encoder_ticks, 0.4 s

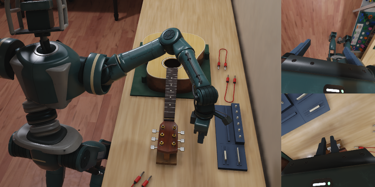R joints 139 54 58 88 -117 -81 -57, -93 -661 123, 0 0 -100, -100 3 0, 15. L joints -3 133 40 103 -38 106 -142, 308 281 344, 0 0 -100, 0 -100 0, 110. Torso joints 262. Base. Camera -1027 -720 1119, 73 23 -65, 28 -96 -2
3631,2667,2708,3055,718,1129,1403,15,2014,3558,2508,3224,1617,3249,436,110,262,0,0,2048

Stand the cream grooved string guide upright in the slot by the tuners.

3692,2697,2750,2940,670,1175,1094,15,2014,3558,2508,3223,1617,3250,436,110,262,0,0,2048
